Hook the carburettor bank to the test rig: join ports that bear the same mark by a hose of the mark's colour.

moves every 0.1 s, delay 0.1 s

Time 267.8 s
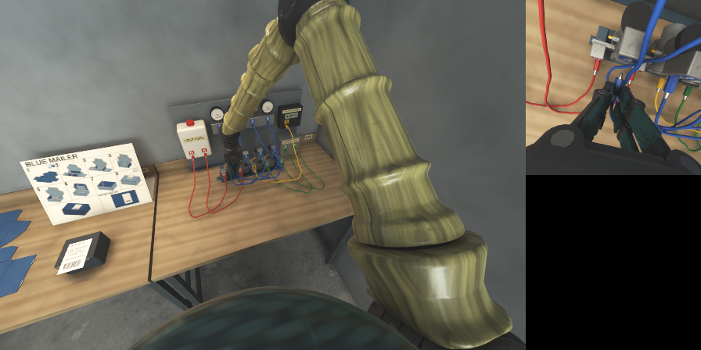C543 R468652417495599515594500533013e526503352 E483544

R497499508
R498499507
R498500506
hold
hold
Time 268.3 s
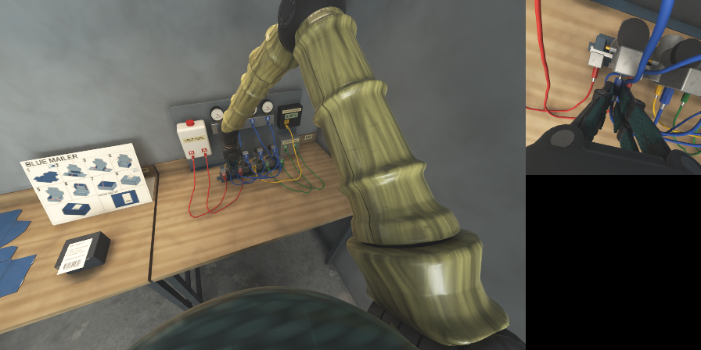C543 R466652421495599514594500533013e526506354 E483544

R498497507
R497495509
R496495511
R496495513
hold
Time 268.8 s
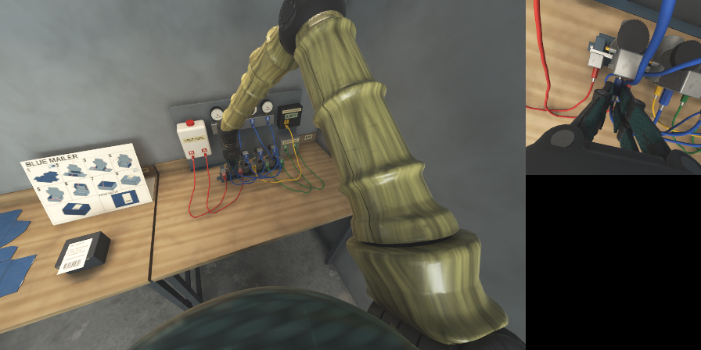C543 R466651422496599512594500533013e526507355 E483544

hold
R496496511504500502500
hold
R496496511
R496495512
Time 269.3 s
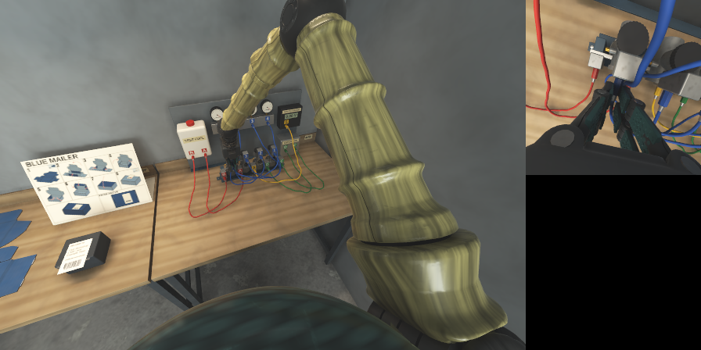C543 R466651422496599511594500533013e527508356 E483544

R495494513
hold
R496495511505500502500
hold
hold
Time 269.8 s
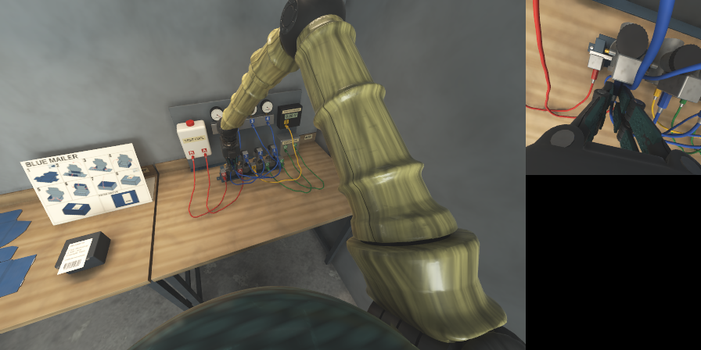C543 R466651423496599511594500533013e527509356 E483544

R498497505503500501500
R500498500502500501500
R500499499
hold
hold
